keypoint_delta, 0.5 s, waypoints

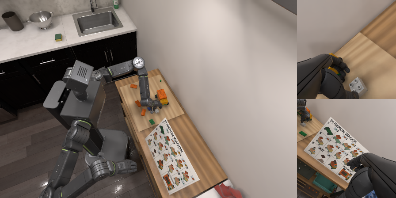R -104 917 169, 0 100 0, 94 0 33, 81, tips 13 -10 103, 18 89 104, 3 90 105, -11 90 102, -24 88 86. L 100 1189 684, 3 100 2, -87 3 -49, 43, tips 13 -12 105, 20 -67 105, 5 -67 105, -9 -33 55, -18 -33 50. Base. Camera 2068, 2 83 55, 100 -2 0

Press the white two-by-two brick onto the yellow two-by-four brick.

Rt500500500 L498514500500500500500500500t500500500i500500500m500501500r501500500l501500500 B500501499
